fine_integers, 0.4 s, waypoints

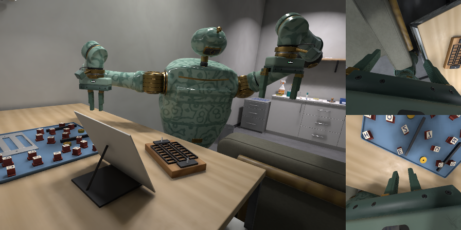R 274 -480 121, 0 0 -100, -22 -98 0, 25. L 512 143 231, 0 0 -100, 0 -100 0, 110. Base. Camera 1079 -331 301, -95 20 -24, 19 98 6
27436,-48026,12081,31200,-3508,19,2487,51234,14252,23101,31413,13,-38,11000,0,0,0

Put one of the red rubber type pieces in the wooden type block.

24077,-53862,9583,27374,-15163,18,2487,51227,14245,23121,31417,12,-19,11000,10,-5,5
